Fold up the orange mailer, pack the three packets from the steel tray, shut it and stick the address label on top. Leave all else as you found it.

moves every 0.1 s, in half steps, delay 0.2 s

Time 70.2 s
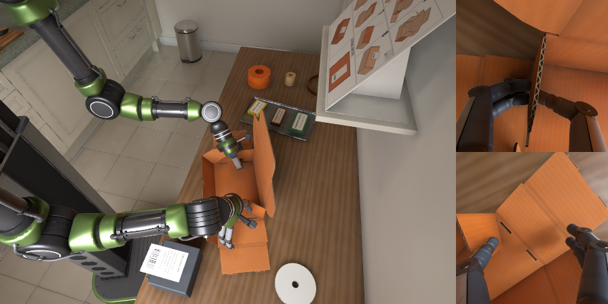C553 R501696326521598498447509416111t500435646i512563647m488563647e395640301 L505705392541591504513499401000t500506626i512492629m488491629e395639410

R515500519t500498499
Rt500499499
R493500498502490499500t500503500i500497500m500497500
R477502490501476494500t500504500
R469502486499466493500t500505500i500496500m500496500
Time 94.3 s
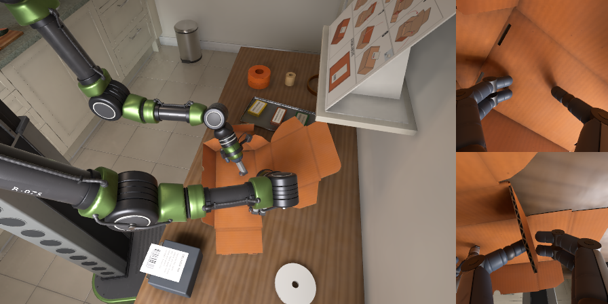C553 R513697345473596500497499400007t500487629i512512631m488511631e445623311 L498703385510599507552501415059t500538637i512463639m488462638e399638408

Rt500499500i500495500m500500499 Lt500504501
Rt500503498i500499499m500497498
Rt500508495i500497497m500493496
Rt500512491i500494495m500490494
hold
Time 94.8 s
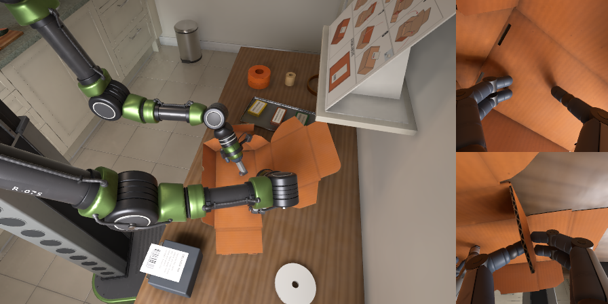C553 R513697345473596500497499400001t500490630i512506631m488509631e445623311 L498703385510599507552501415059t500538637i512463639m488463638e399638408

Rt500511492i500493496m500489494 Lt500504501
Lm500500502
R497500500500500497500
R487506503501500482500i500494497
R475514504502500460500
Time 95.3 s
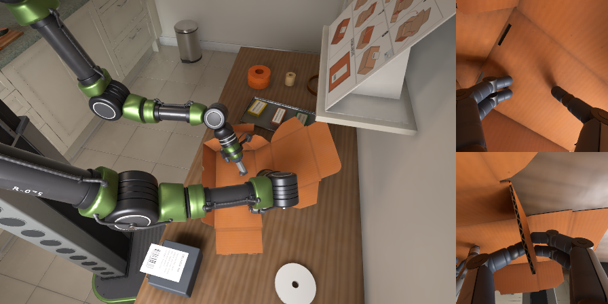C553 R513697345473596500497499400000t500492628i512505629m488508630e445623311 L498703385509599507552501415059t500538637i512463639m488463638e399639408

R465524504502500438500
R465530504502502425500
R468534505503502416500 Lm500499502
R474536505503500416500 Lt500505500
R481534502500500439500
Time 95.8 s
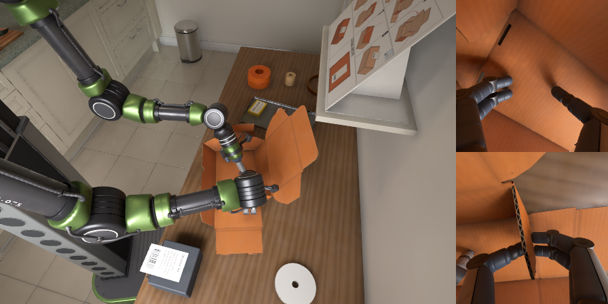C553 R509700346508600501497501400000t500492628i512506629m488508630e425634308 L498703385510599507552501415059t500539637i512463639m488463638e399638408

R488530501
R494528499500500487500 Lt500504501
R496530501
R496530501 Lt500503501
Lm500498502
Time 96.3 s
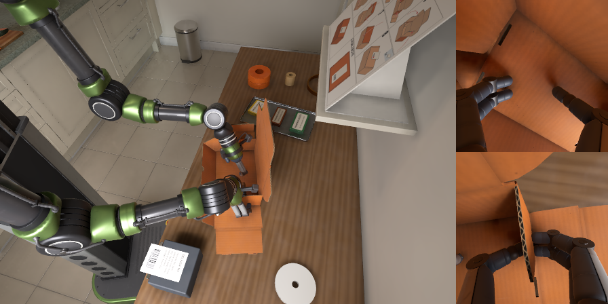C553 R507705347541591501497502400000t500493628i512507629m488507629e404639304 L498703386510599508552501415060t500540637i512463639m488463638e399638408

hold
R494528499
hold
Lt500502502m500497503
R494530499 L499504498t500507507i500496505m500493508
R494534499 L499482498m500492508
R494536499 L500446500t500511509i500495506m500492509
L501400502t500506505i500497504m500488507
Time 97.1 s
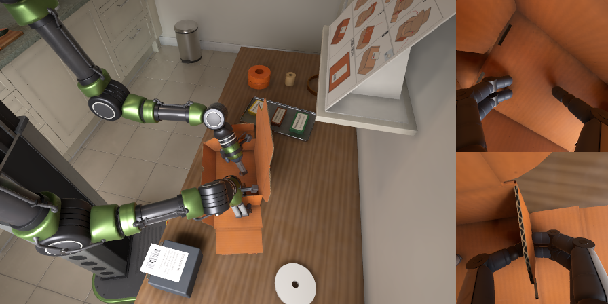C553 R508705347541591501498502400000t500493627i512507629m488508628e404639304 L498703385510599507552501415060t500539639i512462640m488463639e399638408

Rt500510495i500492496m500491499 L503360500t500502502i500496503m500494503
L503344500t500498499m500499499
L497350510498494501500t500501499i500495501m500499498
L490372526494484505500i500496500m500499498
L480406549488474507500t500506500i500493500m500494499
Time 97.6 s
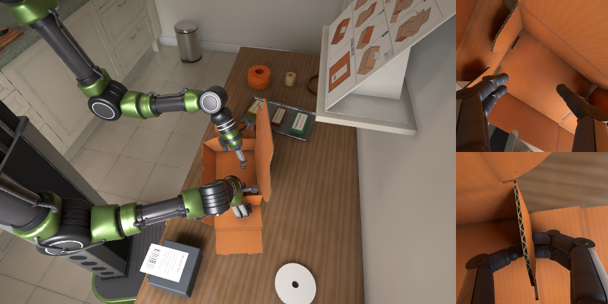C553 R508705347541591501498502400000t500493626i512507629m488508626e404639304 L498683385510599507552501415079t500549646i512454646m488451649e399638408

L472442568482464506500
L466468580479456509500t500507500i500492500m500493500
L463484588476452509500i500495500
L462488591475452510500t500507500i500493500m500493500
L461492589475452510500
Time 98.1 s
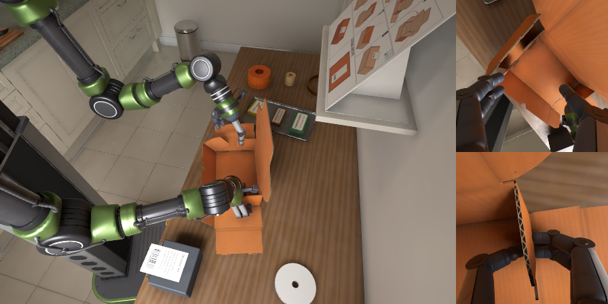C553 R508705347541591501498502400000t500493626i512507629m488508626e404639304 L494664395506600500567496426091t500555646i512446647m488446647e398639410

L463496588475454510500t500508500i500493500m500493500
L466506586475456510500
L472522581473460511500t500507500i500493500m500493500
L477542574470466511500
L483562556469474509500t500505500i500494500m500494500
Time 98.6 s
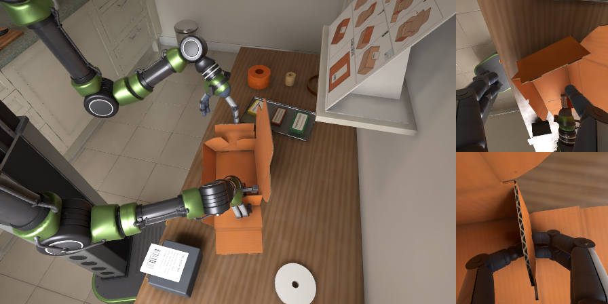C553 R508705347541591501498502400000t500493626i512507629m488508626e404639304 L485662413503598482588489455111t500565646i512437647m488437647e391640413

L488576533471482508500m500497500
L493584513471486505500t500504500i500496500m500496500
L493586501471488505500
L495572497477490503500
L498546497
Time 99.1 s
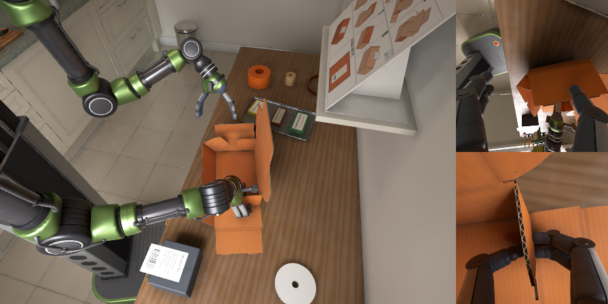C553 R508705347541591501498502400000t500493626i512507629m488508626e404639304 L481674423502592461596488474126t500572646i512429647m488429647e387640413

hold
L502506499498498501500
L503502500
hold
L504502499497500500500
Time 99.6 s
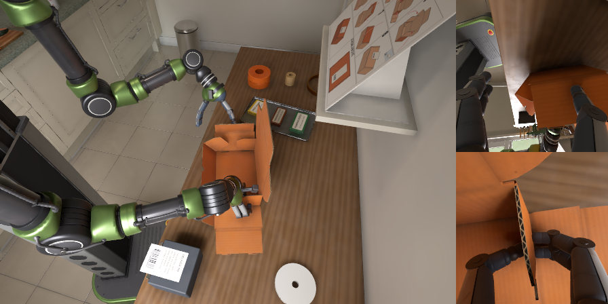C553 R508705347541591501498502400000t500493626i512507629m488508626e404639304 L480683423502588452597487480126t500574646i512427647m488427647e386640413

L506506498492500499500
L508510491483498498500
L508518471469492486500
L506522449459484474500
L502528432455474462500
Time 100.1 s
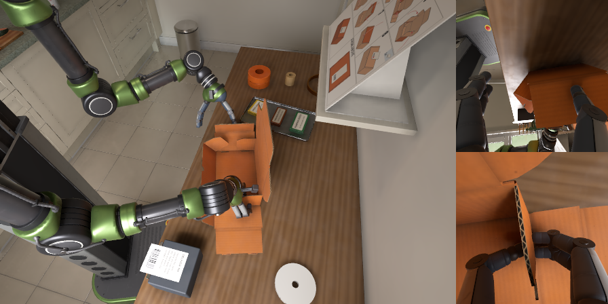C553 R508705347541591501498502400000t500493626i512507629m488508626e404639304 L481684422503585447597485482126t500574646i512427647m488427647e387640413

L503528429459468458500t500497500i500504500m500504500
L506520449472474468500t500496501i500503501m500503501
L509510473488486482500t500487504i500510503m500509503
L513504490t500476505i500517504m500517504
L512500496502500496500t500473504i500520504m500520504
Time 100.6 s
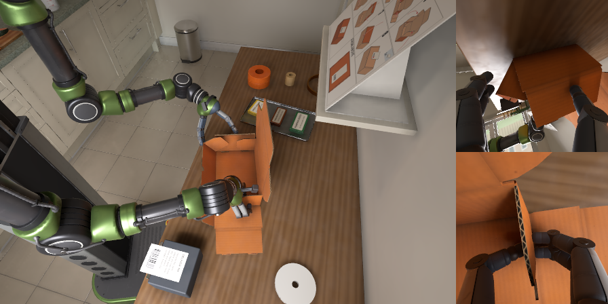C553 R508705347541591501498502400000t500493626i512507629m488508626e404639304 L482688409532564430591460505124t500571646i512430647m488430647e376640407

L513500497503502498500t500470501i500522502m500523502
L513498497504504499500t500478500m500517501
L515500496504504499500t500482497i500514499m500516499
L513500494504504499500t500485495i500511497m500514497
L512500493504504499500t500486494i500510496m500514496
